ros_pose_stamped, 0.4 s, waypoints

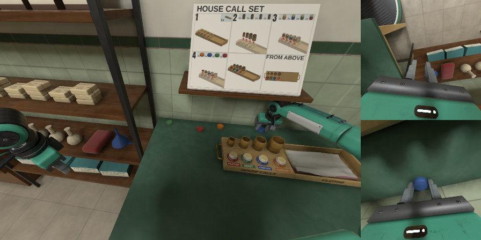R 670 -583 837, 25 -9 -96, 36 93 0, 40. L 438 339 1000, 13 -1 -99, 59 81 7, 24. Base. Head -8 40. Camera 139 -12 1415, 76 -11 -64, -14 -99 0
right_pose: {position: {x: 0.6698, y: -0.5831, z: 0.8369}, orientation: {x: 0.180, y: 0.975, z: -0.022, w: 0.132}}
right_gripper: {position: 0.0398}
left_pose: {position: {x: 0.4385, y: 0.3388, z: 0.9997}, orientation: {x: 0.310, y: 0.949, z: 0.015, w: 0.064}}
left_gripper: {position: 0.0238}
base: {forward: 0.0000, left: 0.0000, turn_left: 0.000}
head: {pan: -0.139, tilt: 0.698}

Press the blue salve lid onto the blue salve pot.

right_pose: {position: {x: 0.6701, y: -0.5827, z: 0.8368}, orientation: {x: 0.180, y: 0.974, z: -0.022, w: 0.133}}
right_gripper: {position: 0.0302}
left_pose: {position: {x: 0.4378, y: 0.3390, z: 0.9999}, orientation: {x: 0.310, y: 0.949, z: 0.014, w: 0.064}}
